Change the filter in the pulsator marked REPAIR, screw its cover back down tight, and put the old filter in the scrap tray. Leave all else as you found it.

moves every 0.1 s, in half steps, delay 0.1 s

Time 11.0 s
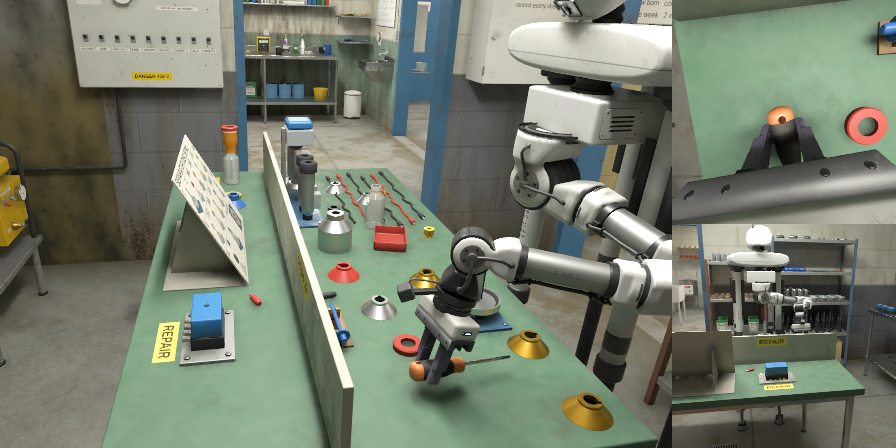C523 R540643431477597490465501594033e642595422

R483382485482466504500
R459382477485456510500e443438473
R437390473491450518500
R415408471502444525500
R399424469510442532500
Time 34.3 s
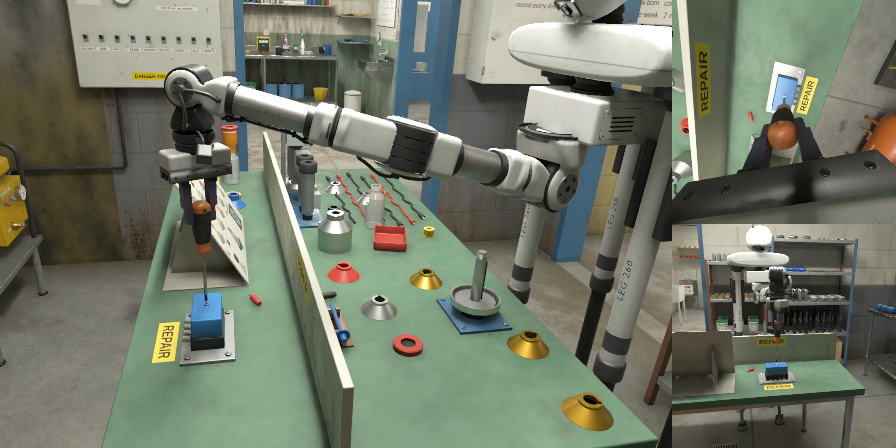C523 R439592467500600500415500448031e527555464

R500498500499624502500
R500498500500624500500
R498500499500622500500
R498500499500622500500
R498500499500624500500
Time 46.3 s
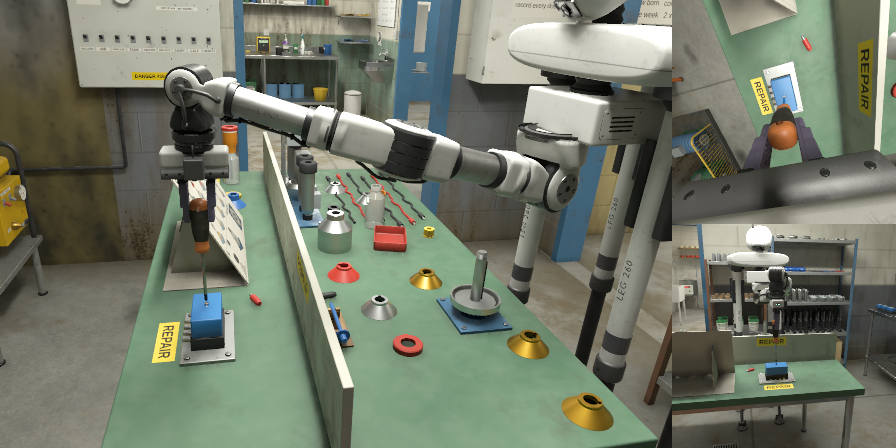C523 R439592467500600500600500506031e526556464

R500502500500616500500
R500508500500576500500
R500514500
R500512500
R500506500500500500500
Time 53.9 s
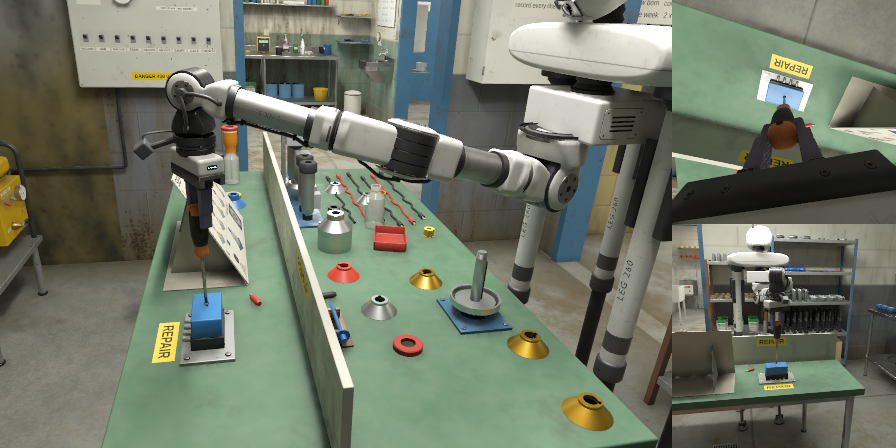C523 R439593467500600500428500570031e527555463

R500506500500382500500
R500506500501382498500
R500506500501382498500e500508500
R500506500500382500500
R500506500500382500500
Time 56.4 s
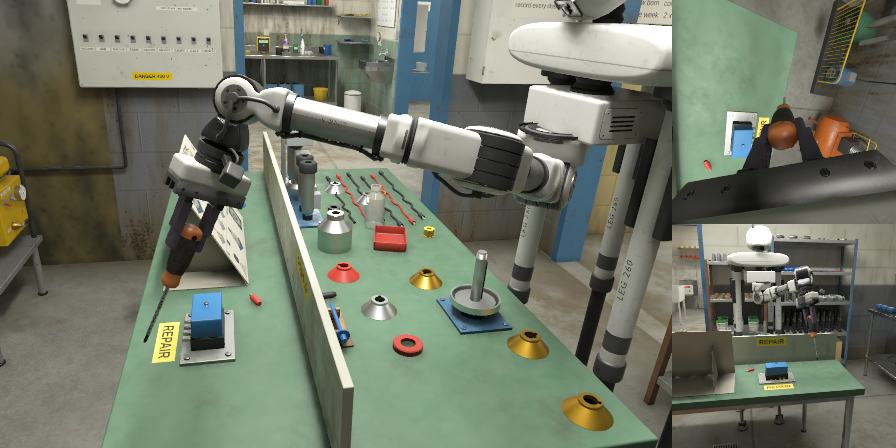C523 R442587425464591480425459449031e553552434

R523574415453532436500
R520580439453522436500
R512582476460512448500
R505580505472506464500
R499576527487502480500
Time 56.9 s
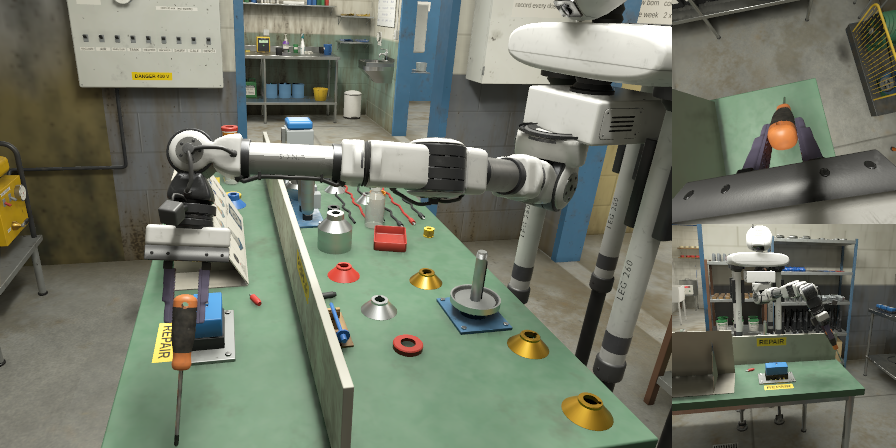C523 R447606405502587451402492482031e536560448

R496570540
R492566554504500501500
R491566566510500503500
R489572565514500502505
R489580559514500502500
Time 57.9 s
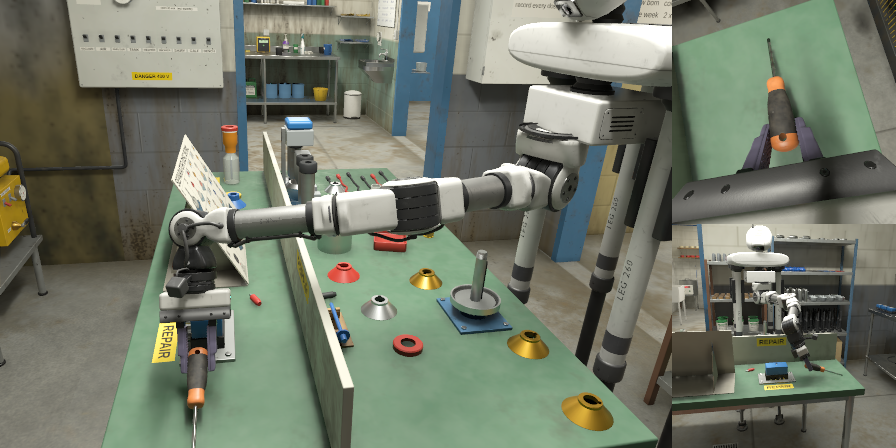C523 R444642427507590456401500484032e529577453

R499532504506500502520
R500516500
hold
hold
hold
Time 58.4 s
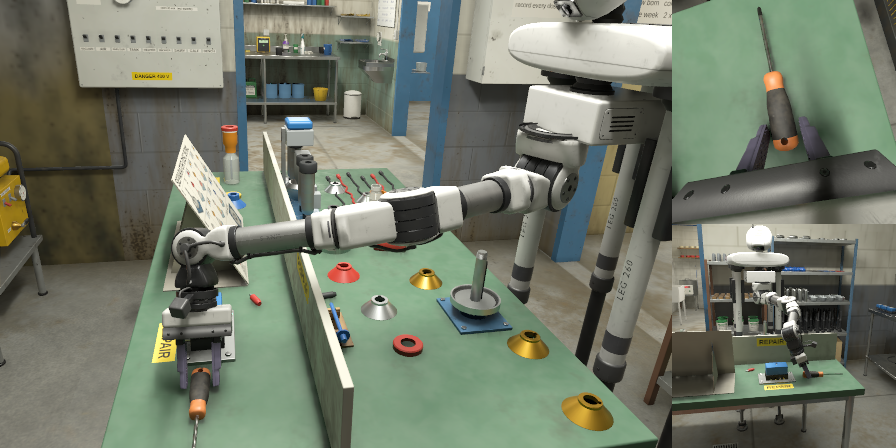C523 R444651429506591460401500484049e529581453

hold
hold
hold
R498482508
R497462518500502500500
R496434530502510499500
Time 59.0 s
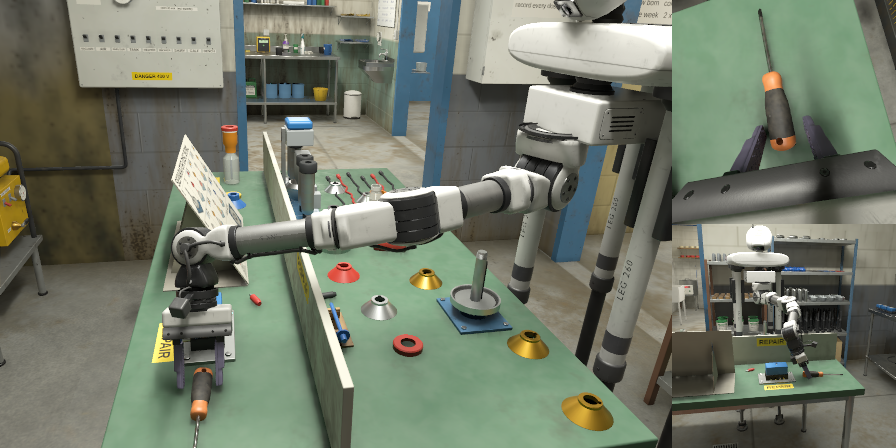C523 R444650429506591460401500484052e529581453

R496418540507524498521
R498418555511552497500
R503434565516578496540
R509452569516594496540
R508466570513598499540
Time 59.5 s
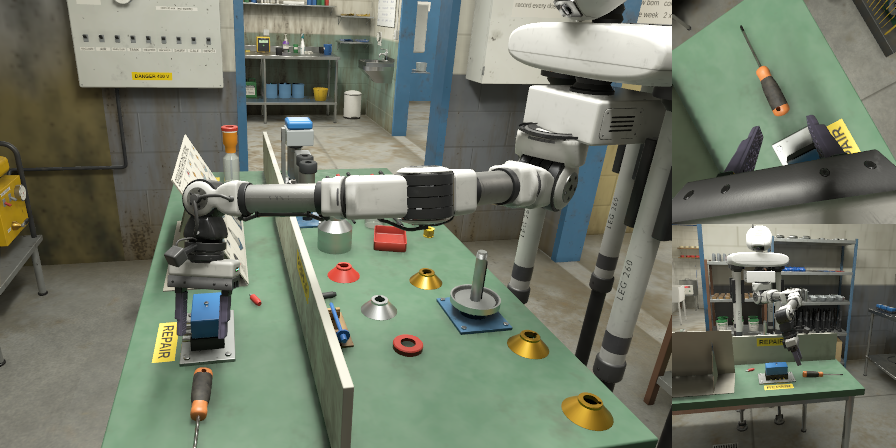C523 R443632441495594466402502518069e535569446

R508474572507598504500
R509476575502598507512
R511474577497594510500
R509478577494586513500
R502498556493562511500
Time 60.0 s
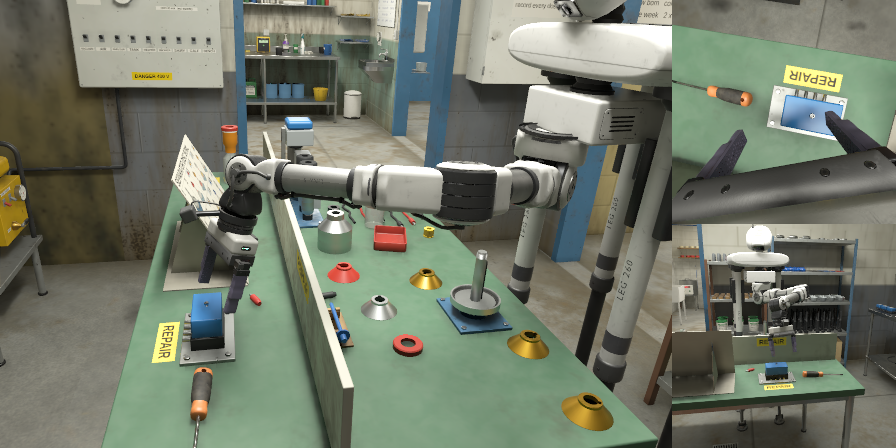C523 R445625458473595483444499583110e547564435

R491518533496538507500
R491520512
R495510503500504500500
R500500500500500500500
hold
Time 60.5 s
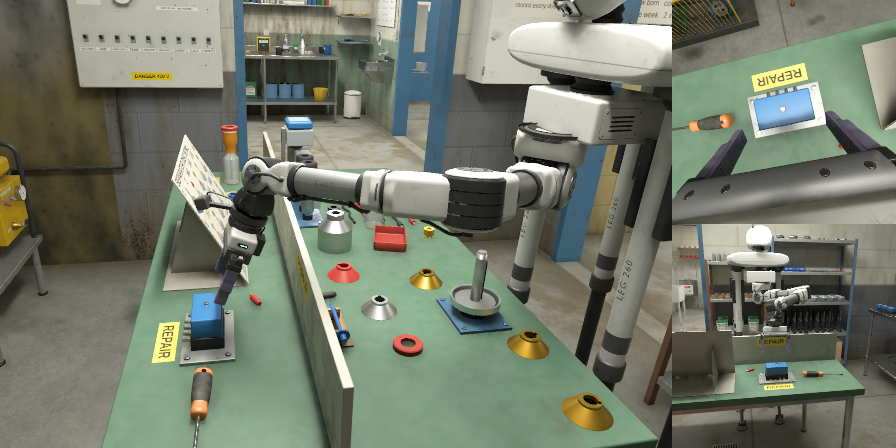C523 R445625468462592492481500598110e549566433

R500502500
R494512498
R488524499
R480540497
R476550496
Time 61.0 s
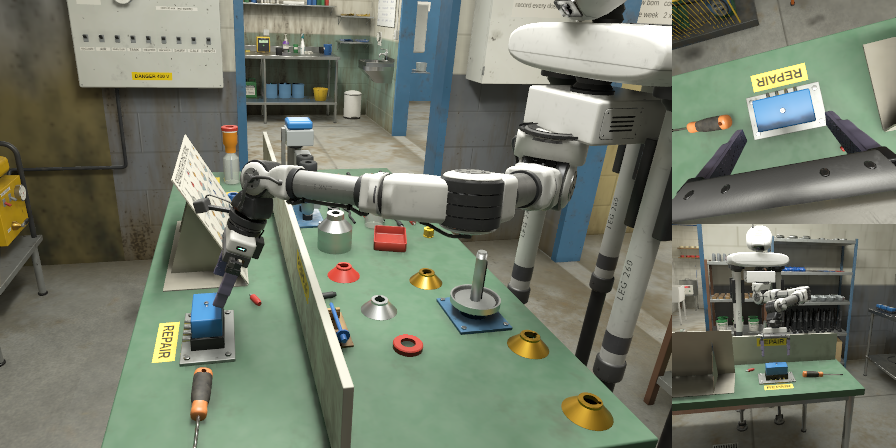C523 R444628468462592493481500598110e548567433

R476554496
R478550498
R482540497
R488528499
R494514498
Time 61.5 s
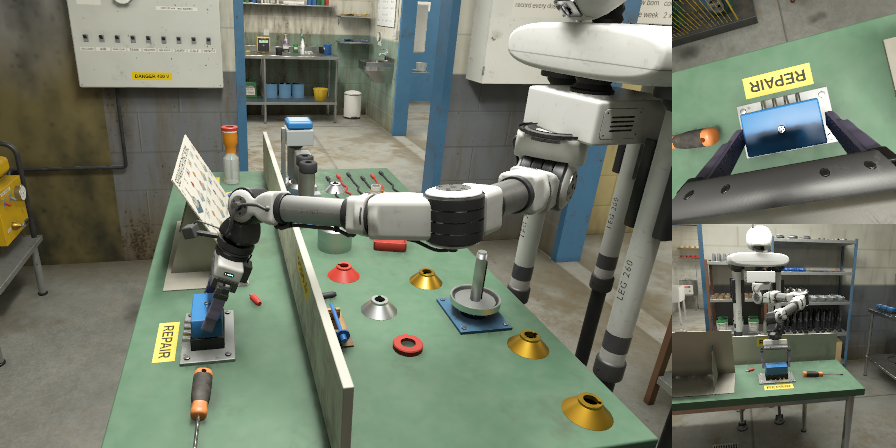C523 R438640467462592493481500598110e544575436

hold
hold
R500498500500500500497
hold
hold
hold
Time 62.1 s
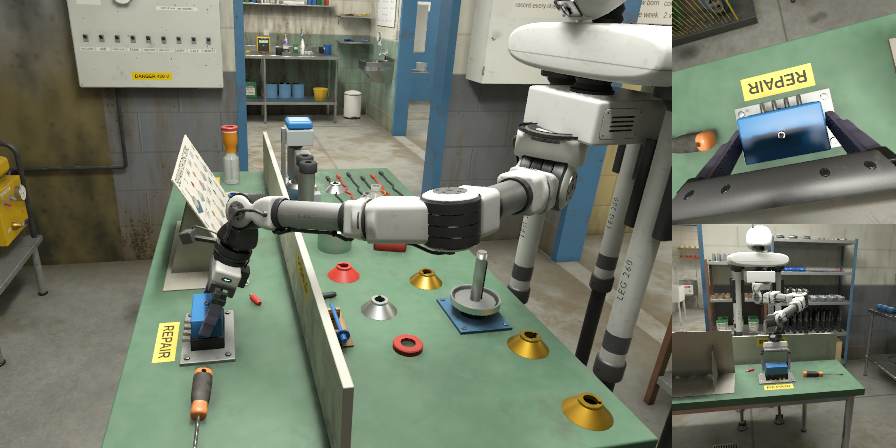C523 R437642467462592492481500598110e543576437

hold
R500500500500500500497
hold
R500500500500500500497
hold
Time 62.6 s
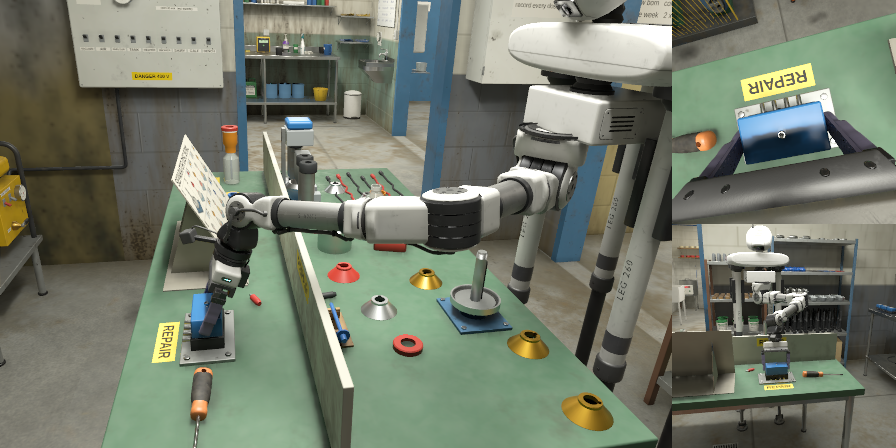C523 R437642467462592492481500598104e543575437

R500500500500500500497
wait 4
R500486500
R500470500
R500448500
R501436498
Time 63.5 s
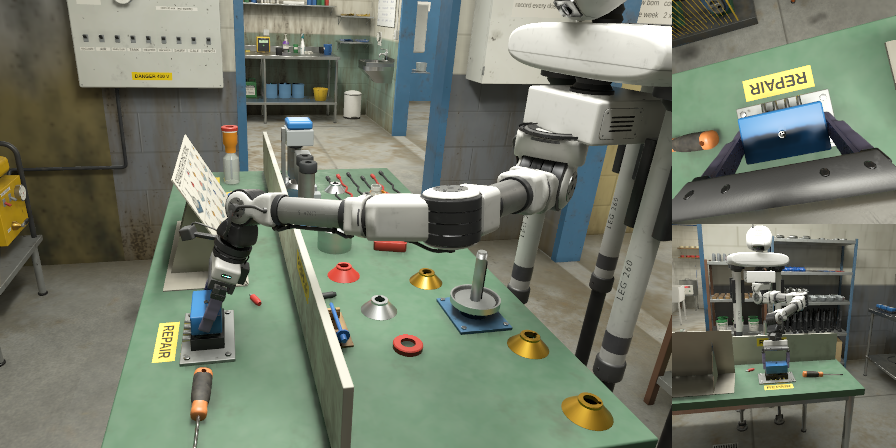C523 R437639467462592492480500598100e543574437

R494434482500498500500
R487448462500496500500
R478478426500490500500
R469510399500486500500
R463530383500482500500
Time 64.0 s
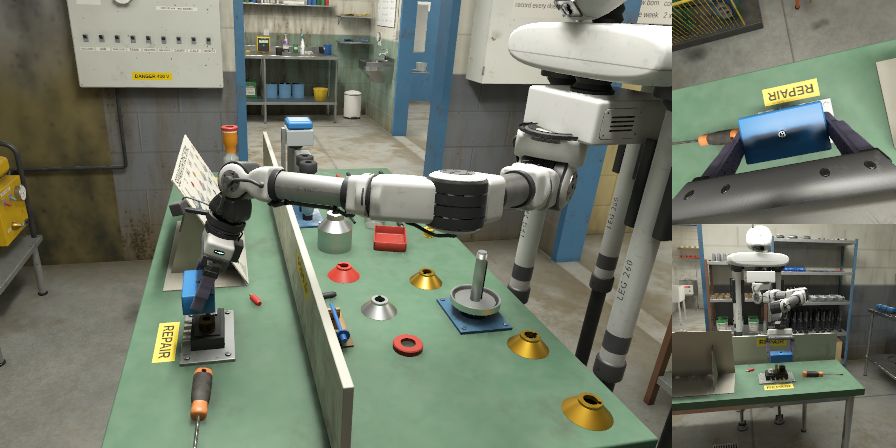C523 R435626459462592491477500597100e544569437

R461534380500482500500
R463536381499482502500
R466540386499482502500
R472554410498486501500
R477564438498492501500
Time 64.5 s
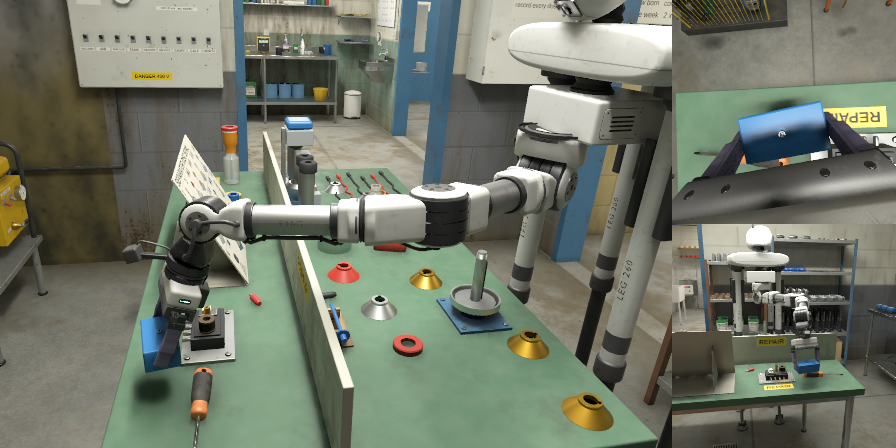C523 R426635429464592486462499593100e538577442

R488564468
R495554488
R498538499
R499526502
R500512500
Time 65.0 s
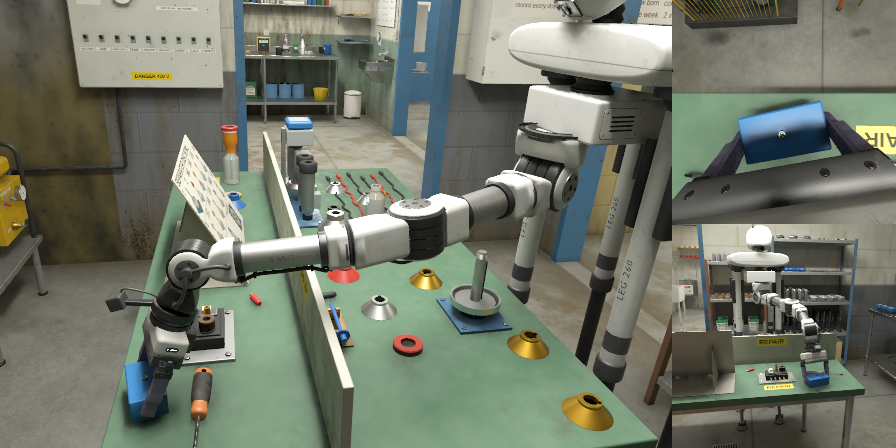C523 R423649420464592484459500591100e532586449

hold
hold
R500500500500500500510
hold
hold
hold
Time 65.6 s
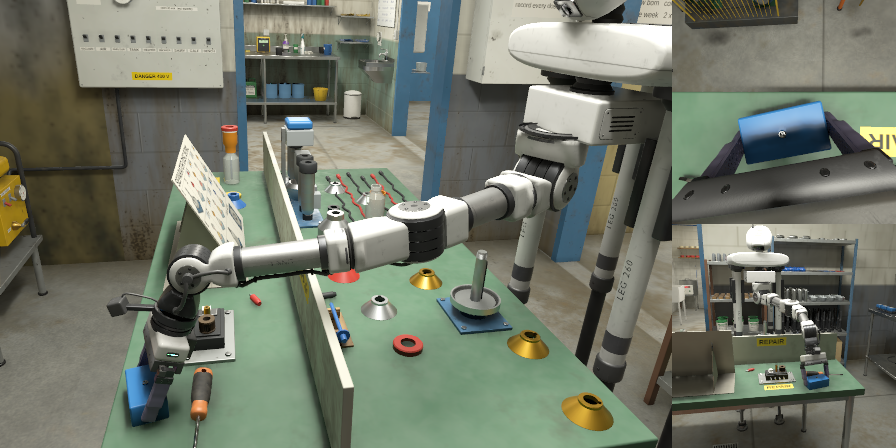C523 R423650420464592484459500591108e532586449

R502498501
R505486503
R511470505
R520448509
R529432516501496498490
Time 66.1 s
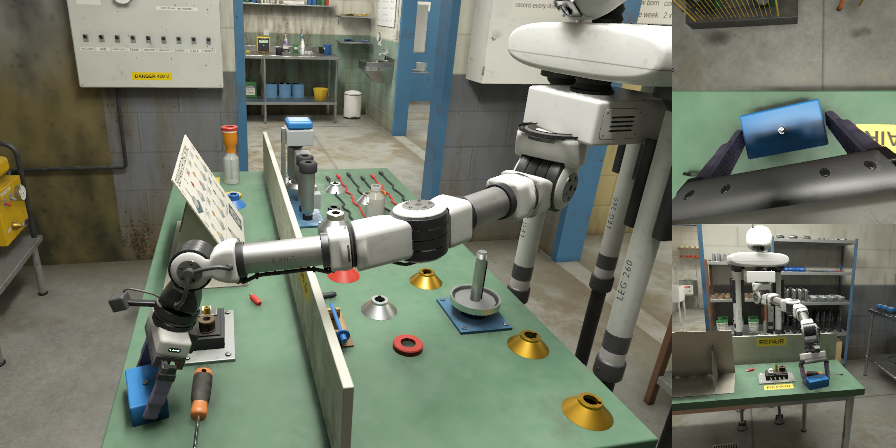C523 R424648421464592484459500591110e534584446

R533430540503480497500
R532440566505462495460
R530456591506440493460
R531466603504424493460
R529472611501416496462e463472546
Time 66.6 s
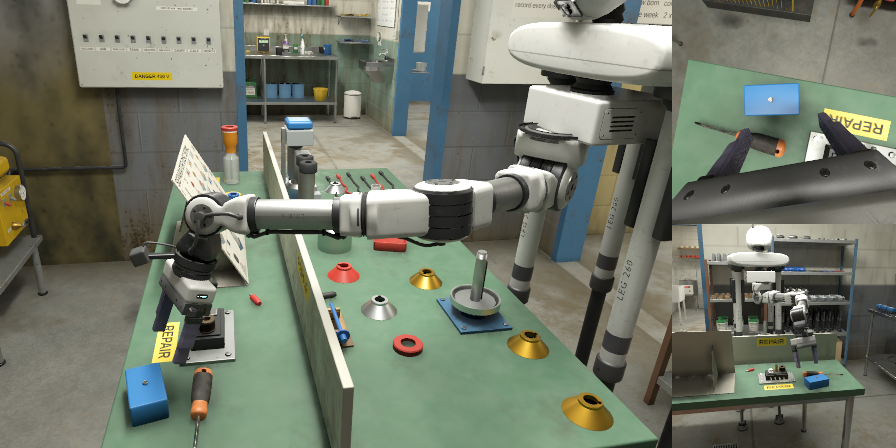C523 R432632433471593478438499578084e539572440

R527474610497414497500
R526478606494424498500
R523482599494438500500
R518502567496460501500
R510516534498478501500
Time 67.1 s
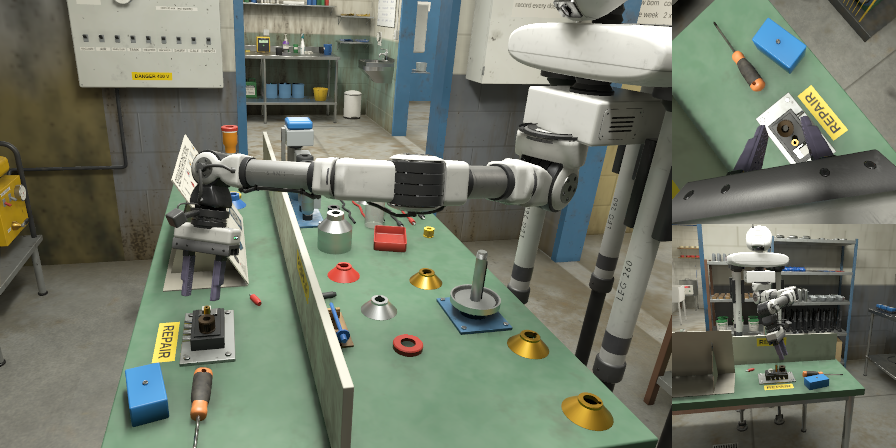C523 R439626461492593463402500522046e530566454

R504516509
hold
hold
R500518494500500500497
R500536485
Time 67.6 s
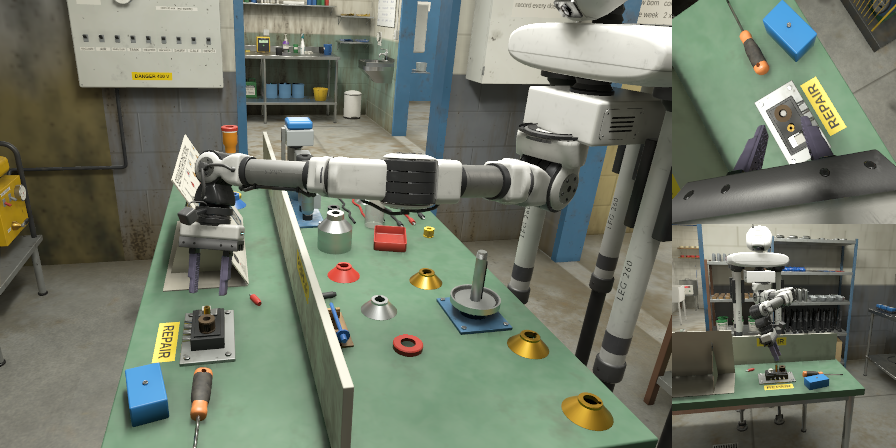C523 R440628465495592462401500512046e528567456

R498554477
R498558475
R499552479498500499497
R498536485
R498518493
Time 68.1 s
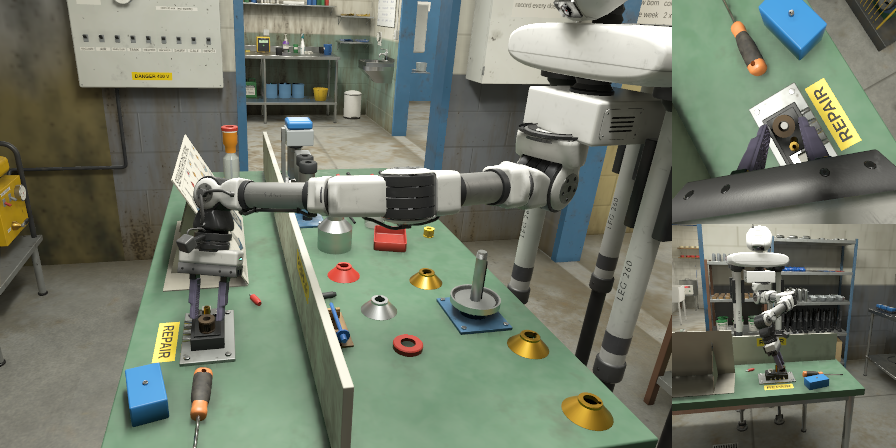C523 R440640460495592461401500512040e528573455

hold
hold
R500498500502500501497
R500500500
R500500500500500500497
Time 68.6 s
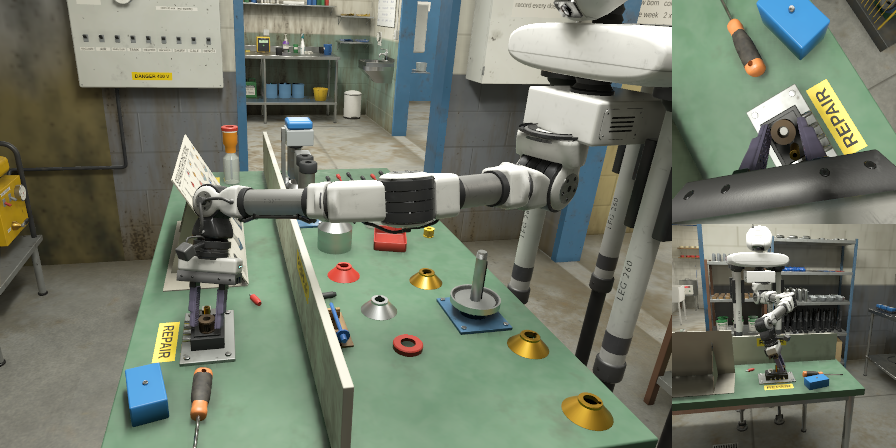C523 R440642459495592461401500512037e528574455

hold
R499500502500500500497
R500500500
R500500500500500500497
hold
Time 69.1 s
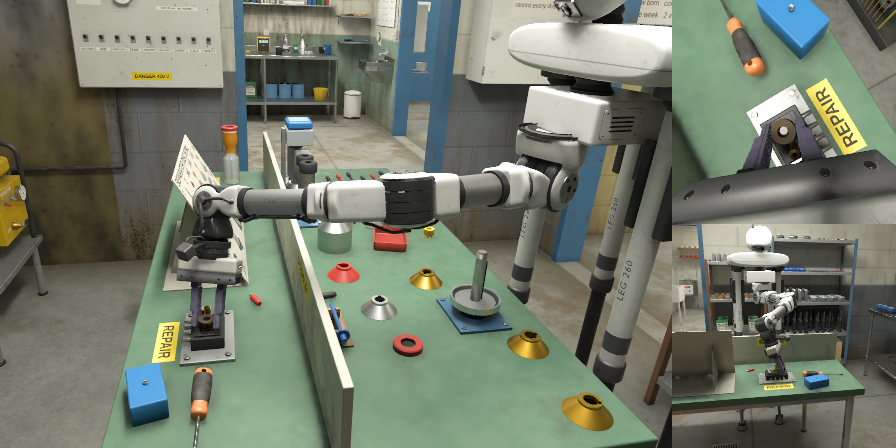C523 R440642459495592461401500512031e528575455

hold
hold
R500484500
R500468500
R501444502500502500500
R506428508504504501500
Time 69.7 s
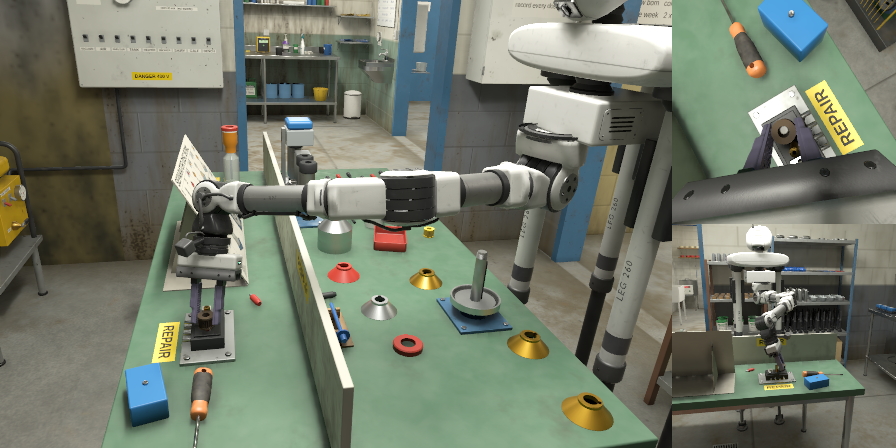C523 R440639459495592461401500512030e528573455

R521414530509514504500
R541412556516524510500
R558420577519532513500
R568432588519538513500
R572444596515544512500
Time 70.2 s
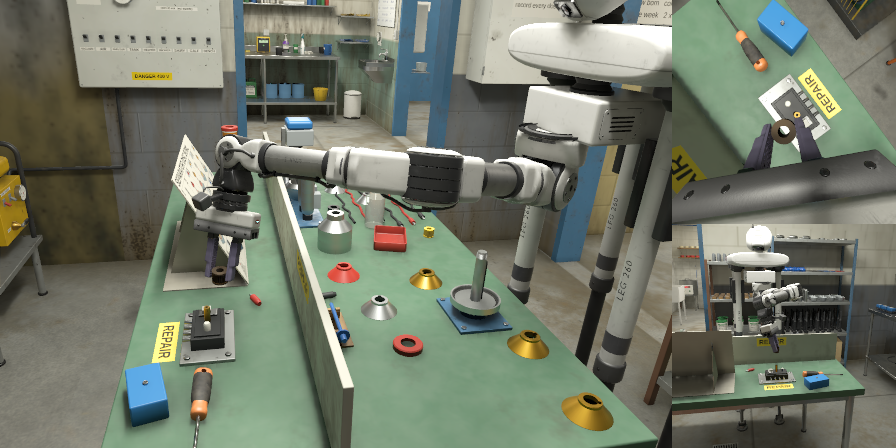C523 R447619469484594471404492527030e537561445

R575452599513550512500
R579460600510552511500
R583466601505556512500
R585472601501558511500e528498479
R585478601497560510500
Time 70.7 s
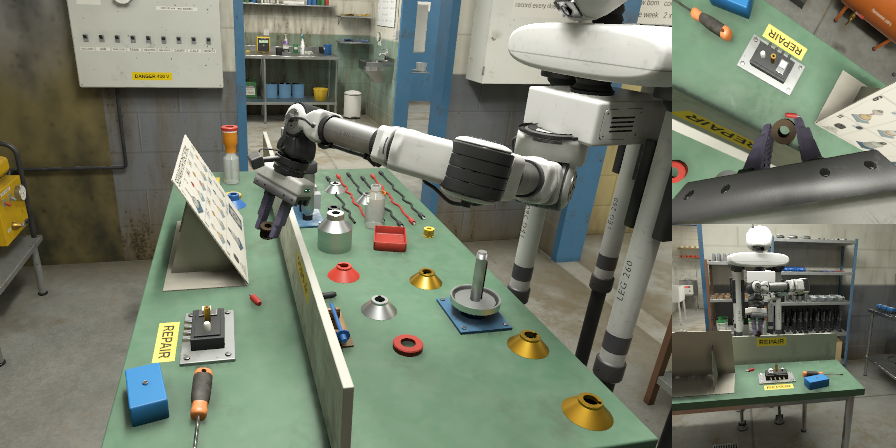C523 R467606494465593491426478563030e551555434

R587484602494560507500
R589488602490560506500
R589492602486562505500
R589496600487562503500
R589502600487562501500
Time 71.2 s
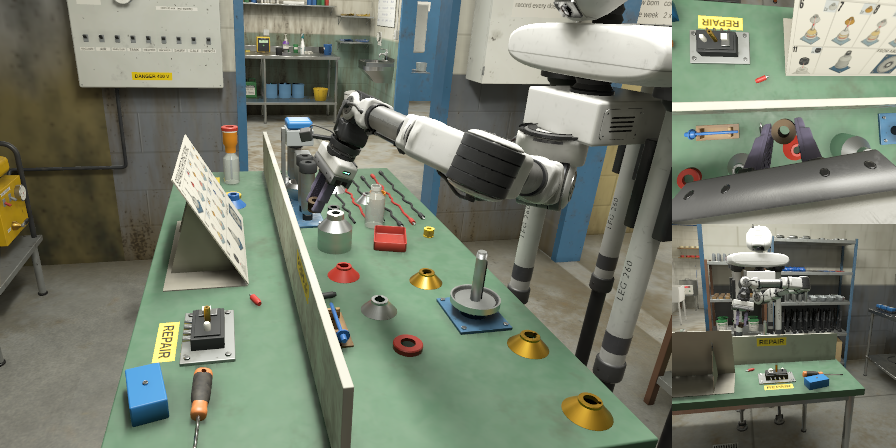C523 R489602520458591505470481594030e552553434

R591506601488562499500
R589510600488560497500
R589516600490560497500
R587522602492558498500
R585530601492556498500e436508578
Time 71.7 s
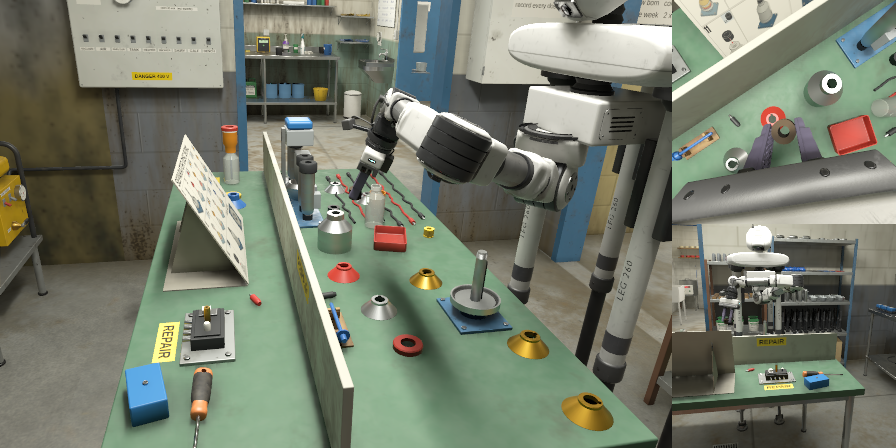C523 R512604546464592517524492597030e541550446

R579538600494552498500
R573550598496548499500
R566562594498542501500
R557576588499538504500
R544588576501532504500
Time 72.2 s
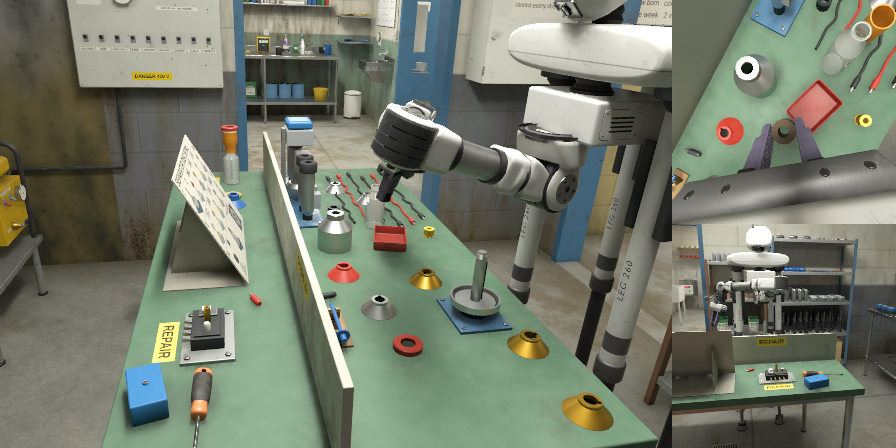C523 R531613569473593525561496579030e525552469

R530592560501526504500
R515576537501518504500
R506554518501510504500
R501528504
hold
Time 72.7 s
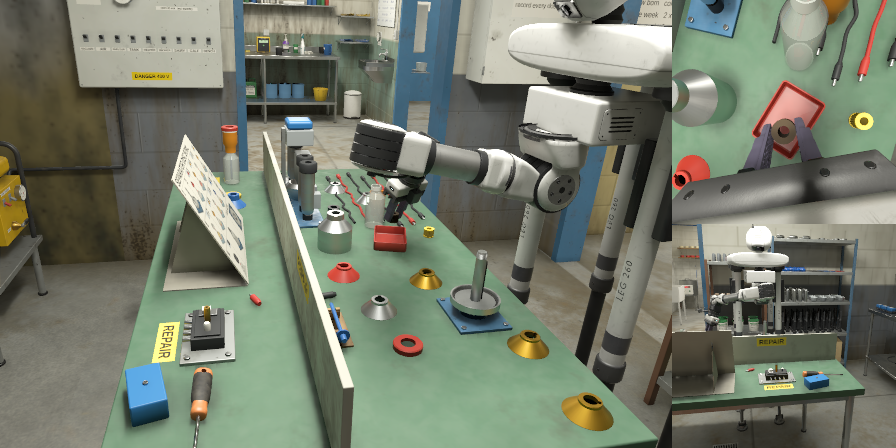C523 R540635585476592530578500562030e518561486

hold
hold
R499514504
R496532507
R495554511
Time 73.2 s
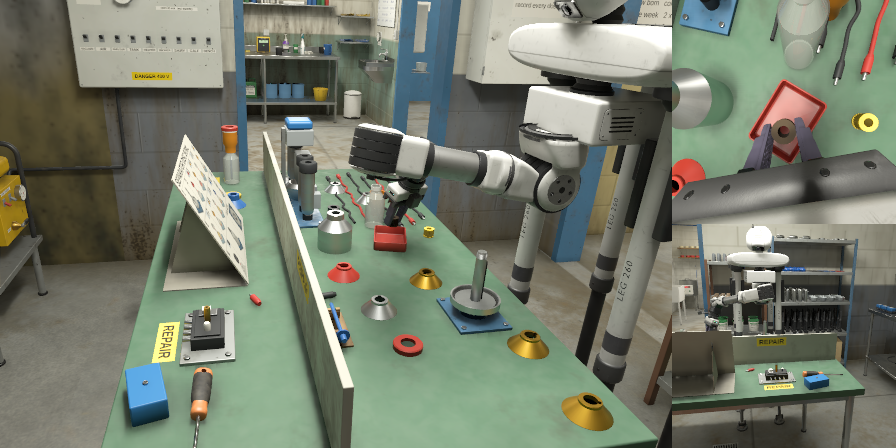C523 R540638586475592531578500562030e517562487

R495564511
R498556508
R499536502500500500516
R500516500
R500506500
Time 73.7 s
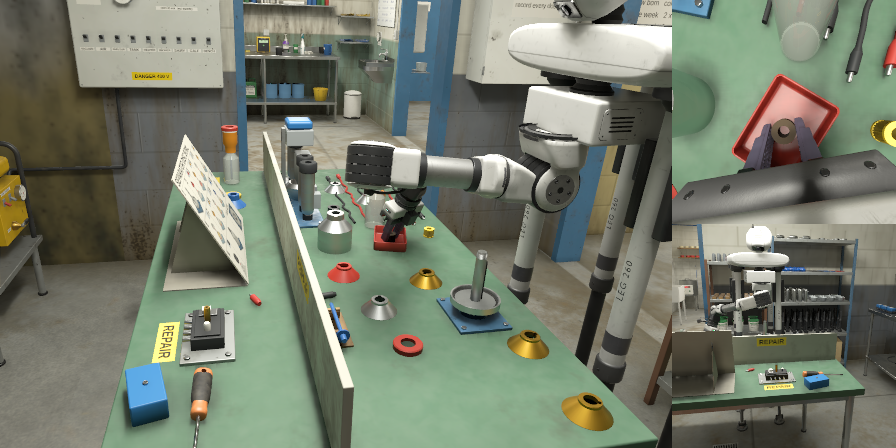C523 R539651587476592531578500562030e515571491

hold
hold
hold
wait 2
R502486499
R503468495
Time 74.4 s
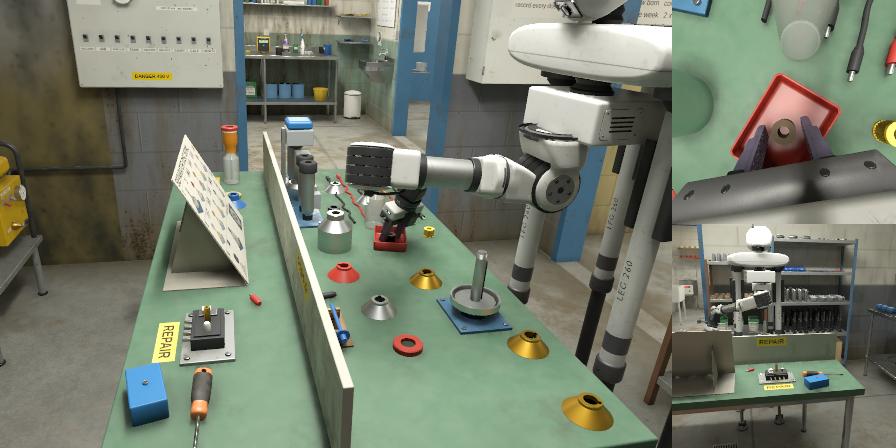C523 R539651588476592531578500562046e515571491

R506444491500502500500
R513428489498508499503
R536422497497528497500
R562430506495552497506
R585452516497572497500
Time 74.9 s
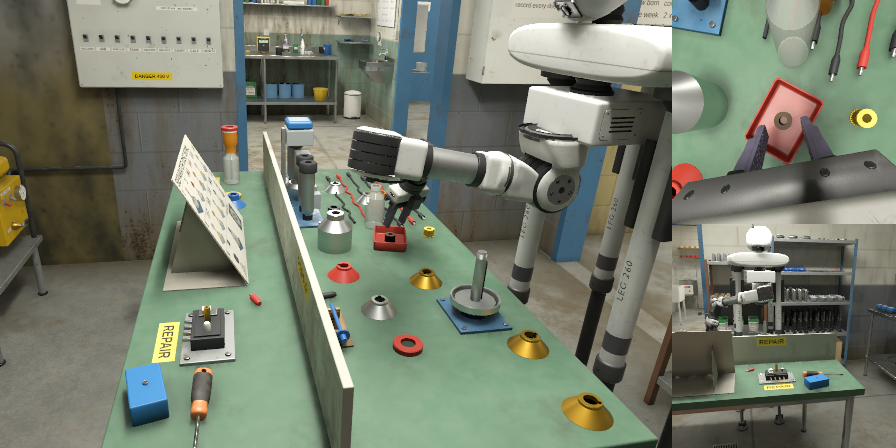C523 R543637586479592532584500555046e517562487

R597474524499582498500
R596498528502578499500
R584516528506566500500e490520539
R554528523506546500500
R525528517504524499500
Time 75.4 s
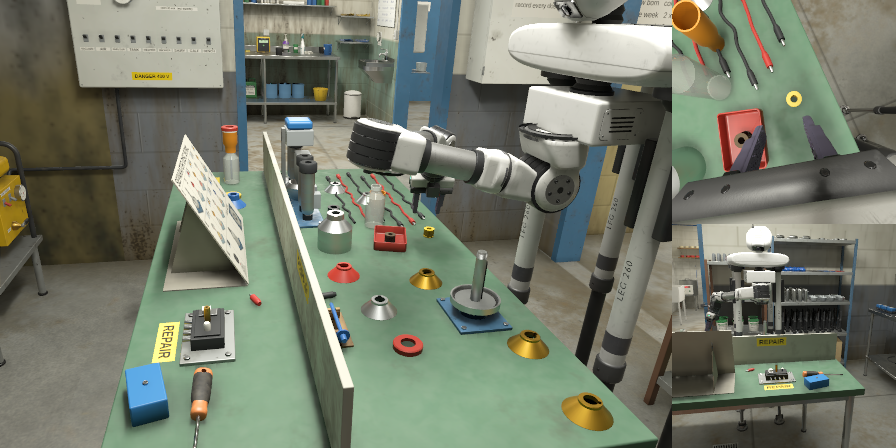C523 R565631592502593538600500494052e516562494

R506518510501510498500
hold
R500502500500500500500
hold
hold
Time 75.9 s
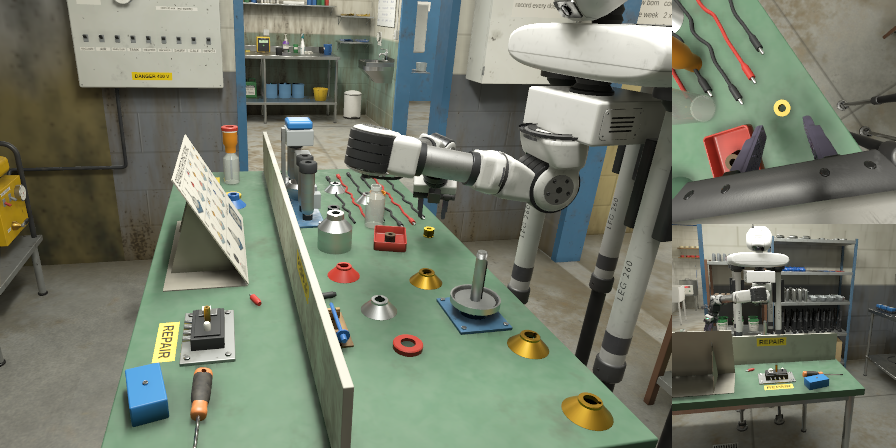C523 R569635594507592538598500482052e516565497

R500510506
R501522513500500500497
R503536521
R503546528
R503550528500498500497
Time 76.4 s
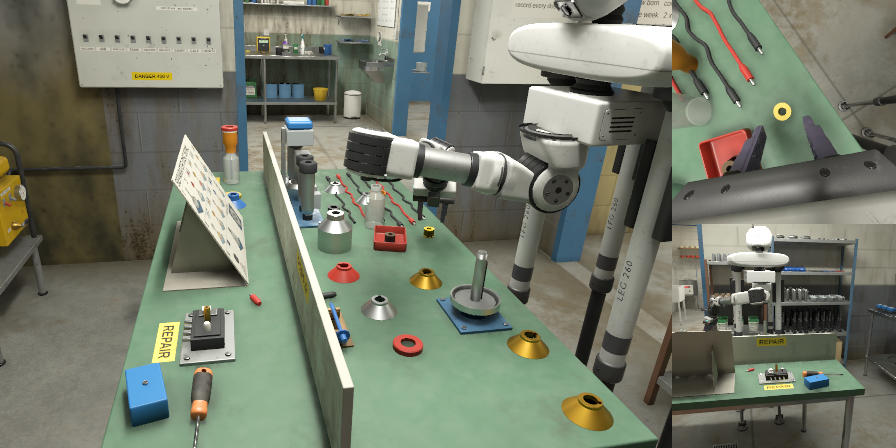C523 R569639596507592538598500482052e515567500

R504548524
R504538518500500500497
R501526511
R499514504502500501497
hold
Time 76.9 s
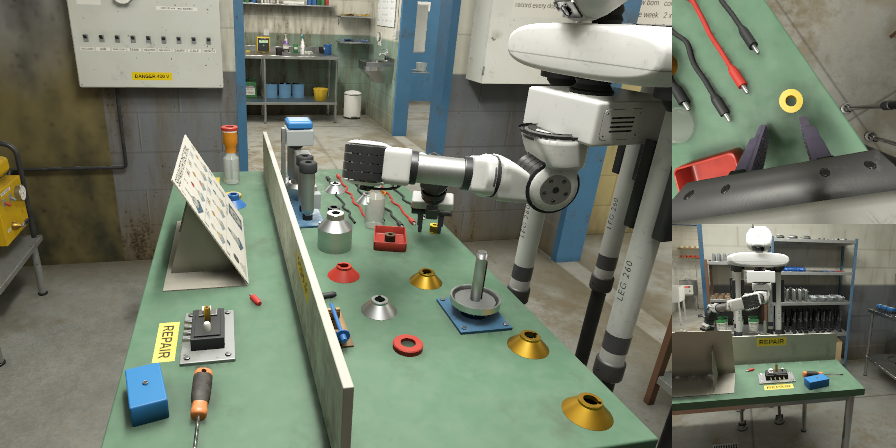C523 R570651602507592538598500482043e515575508

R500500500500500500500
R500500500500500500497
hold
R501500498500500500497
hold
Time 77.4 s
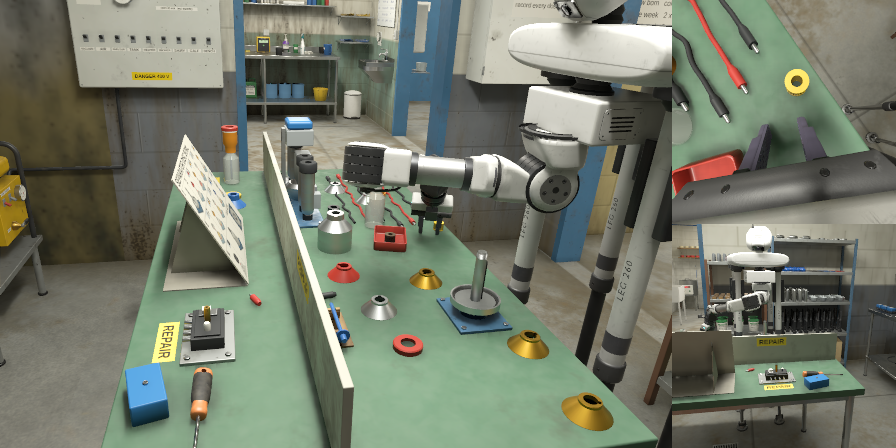C523 R570651602507592539598500482037e514575507

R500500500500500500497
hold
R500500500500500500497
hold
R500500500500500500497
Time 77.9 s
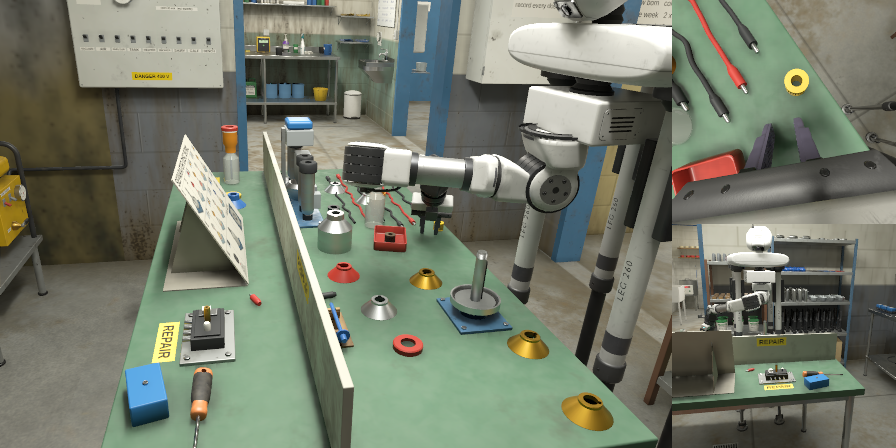C523 R570651602507592539598500482028e514575507

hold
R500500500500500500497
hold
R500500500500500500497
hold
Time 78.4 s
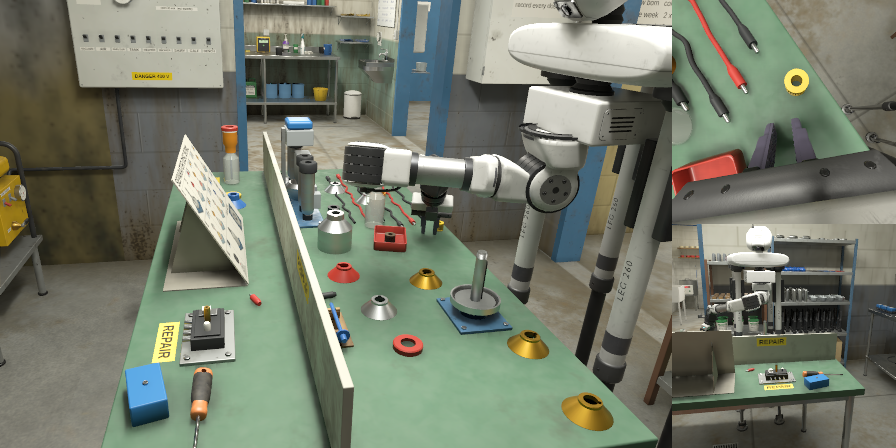C523 R570651602507592539598500482022e514575507

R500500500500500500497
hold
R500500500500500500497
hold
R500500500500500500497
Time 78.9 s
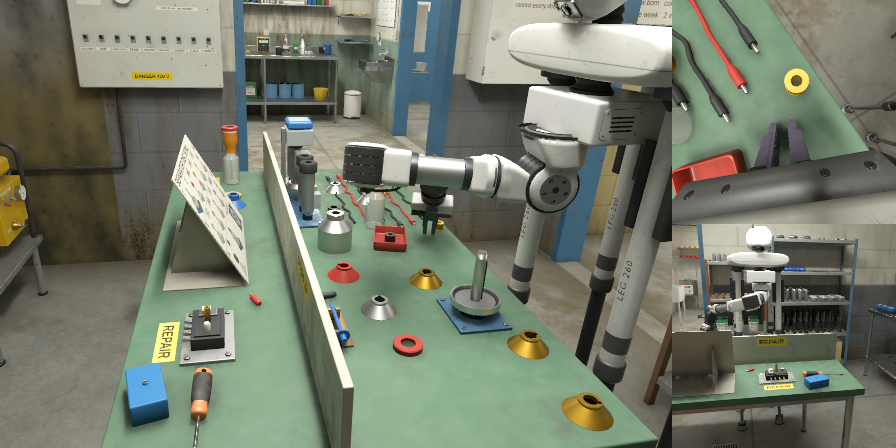C523 R570651602507592539598500482013e514575507

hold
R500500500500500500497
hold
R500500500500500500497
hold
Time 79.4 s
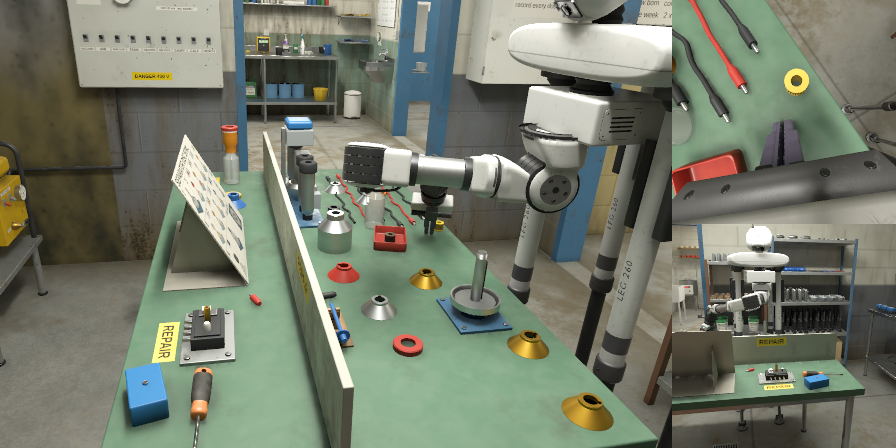C523 R570651602507592539598500482004e514575507

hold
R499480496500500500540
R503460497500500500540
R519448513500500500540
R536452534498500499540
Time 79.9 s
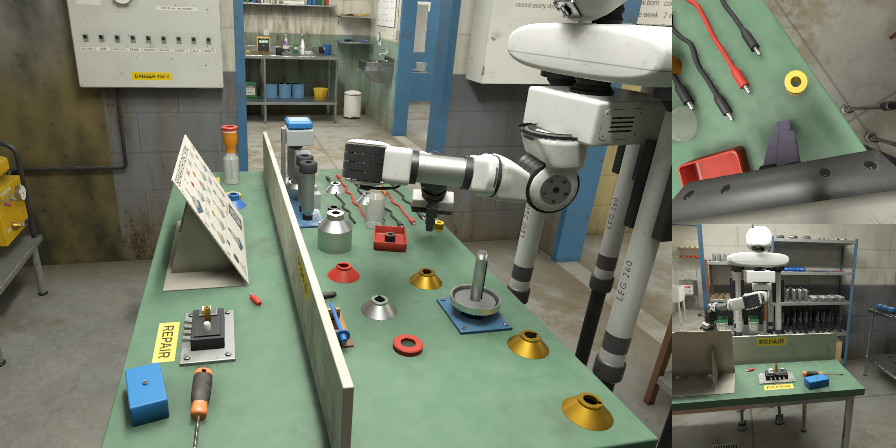C523 R570647601507592539598500483000e515573506

R541464542498500499540
R534476536500500500527
R520488520
hold
hold
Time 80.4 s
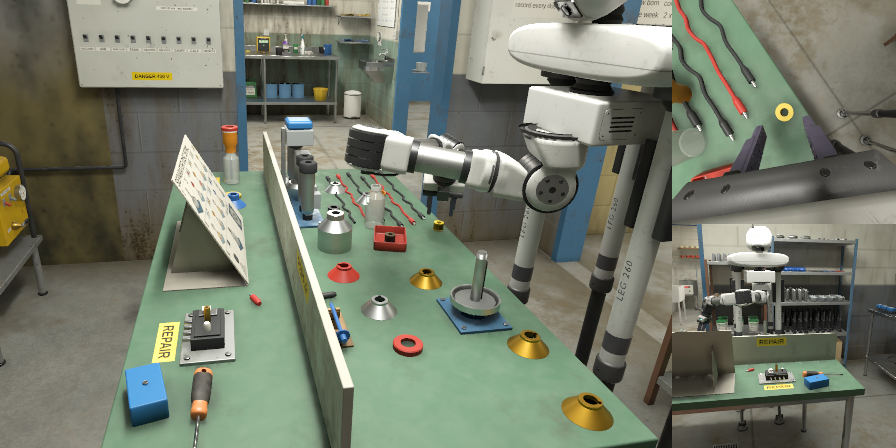C523 R578639609507592538598500482052e516569518

hold
R502514507500500500497
R505530514
R505546520
R504550524
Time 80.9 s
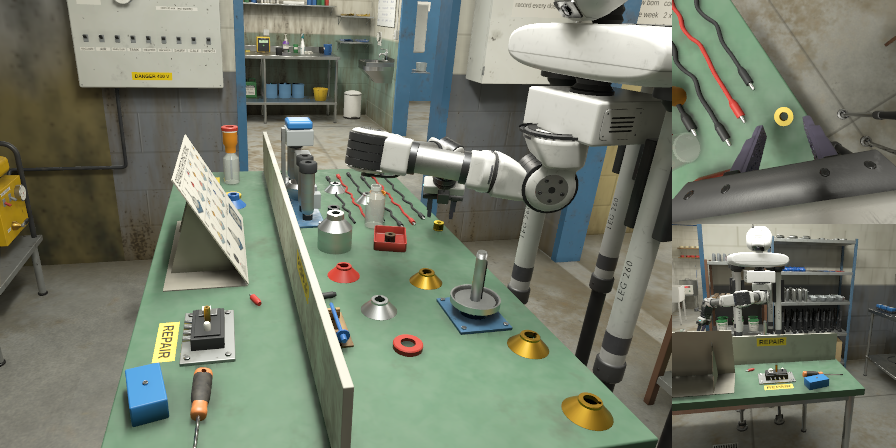C523 R578642611507592538598500483052e516571520

R503544519
R505532514500500500497
R502516507
R501506502500500500497
hold
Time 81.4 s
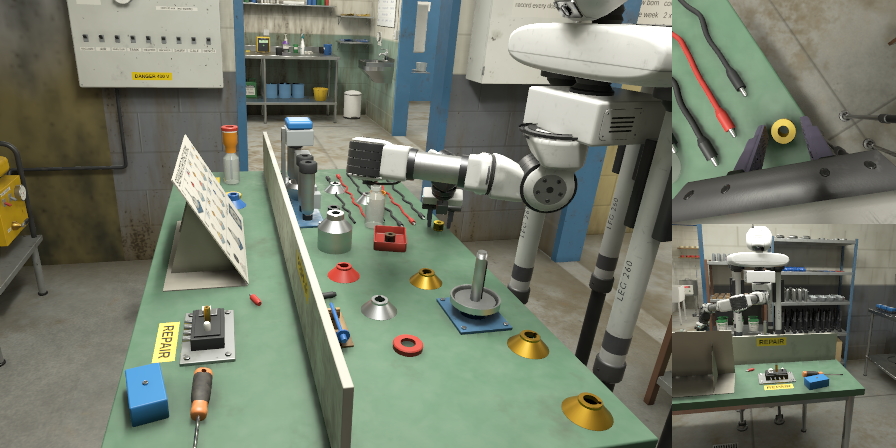C523 R579651615507592538598500483043e517577525

R500500500500500500497
hold
R498498499500500500497
hold
R500500500500500500497
